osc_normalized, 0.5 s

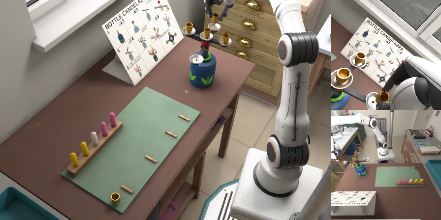R 472 -465 1054, 1 1 -100, 100 -9 0, 11, tips 22 44 176, 23 87 178, 9 64 89, -15 61 80, -31 59 72. Camera 187 834 1934, 24 -62 -75, -93 -37 1

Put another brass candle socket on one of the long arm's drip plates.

[-0.001, 0.022, -0.048, 0.000, 0.000, 0.000, 1.00, 0.000, 0.000, 0.000, 0.000, 0.000, 0.000, 0.000, 0.000, 0.000, 0.000, 0.000, 0.000, 0.000, 0.000, 0.000]
